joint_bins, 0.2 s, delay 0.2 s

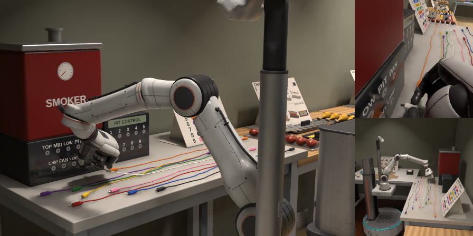R joints -14 29 81 -72 75 116, 792 9 40, 51 -2 -86, -3 -100 1, 0, tips 24 51 155, 26 78 157, 9 64 91, -14 61 81, -31 58 74. Torso joints 349. Base. Camera -615 939 522, 71 -68 -18, -69 -72 0

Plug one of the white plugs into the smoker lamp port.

128 131 123 128 129 126 0 128 128 128 128 128 128 128 128 128 128 128 128 128 128 128 128 128 128 128
